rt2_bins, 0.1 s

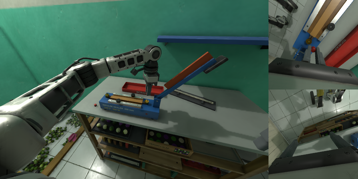R 319 -250 220, 0 0 -100, 0 100 0, 110. L 529 118 135, -1 0 -100, 87 48 -1, 15. Base. Camera 122 34 429, 77 32 -56, 38 -93 0

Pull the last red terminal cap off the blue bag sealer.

0 128 128 128 128 128 128 0 132 128 127 128 128 88 255 128 128 128
